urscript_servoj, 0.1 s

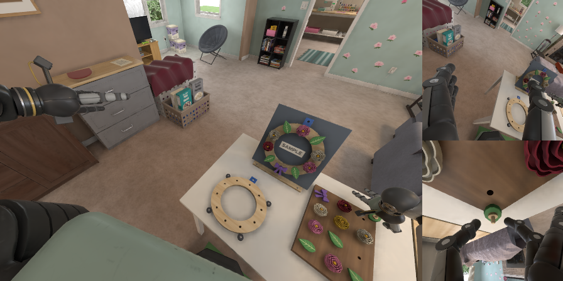R joints 12 33 12 86 -61 -82 21, 538 -561 47, 22 -45 -87, 90 44 0, 42, tips 0 -31 145, 23 103 129, 0 29 146, -23 101 131. L joints 107 130 -70 141 -52 15 -146, 396 447 465, 88 -21 -43, -6 -94 34, 126, tips 0 76 145, 23 -74 147, 0 -74 147, -23 -74 147. Torso joints 758. Base. Camera 127 27 709, 64 23 -73, 34 -94 0
servoj([0.2155, 0.5773, 0.2091, 1.5086, -1.0708, -1.4381, 0.3599]) # right
rq_move(170) # right
set_thumb([0.000, -0.031, 0.145]) # right
set_index([0.023, 0.103, 0.129]) # right
set_middle([0.000, 0.029, 0.146]) # right
set_ring([-0.023, 0.101, 0.131]) # right
servoj([1.8600, 2.2730, -1.2295, 2.4556, -0.9061, 0.2684, -2.5513]) # left
rq_move(0) # left
set_thumb([0.000, 0.076, 0.145]) # left
set_index([0.023, -0.074, 0.147]) # left
set_middle([0.000, -0.074, 0.147]) # left
set_ring([-0.023, -0.074, 0.147]) # left
set_torso([0.758])
set_base([0.000, 0.000, 0.0000])

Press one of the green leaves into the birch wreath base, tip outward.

servoj([0.2009, 0.5990, 0.1769, 1.5123, -1.0339, -1.4154, 0.3741]) # right
rq_move(169) # right
set_middle([0.000, 0.029, 0.147]) # right
set_ring([-0.023, 0.104, 0.128]) # right
set_base([0.000, 0.000, 0.0001])
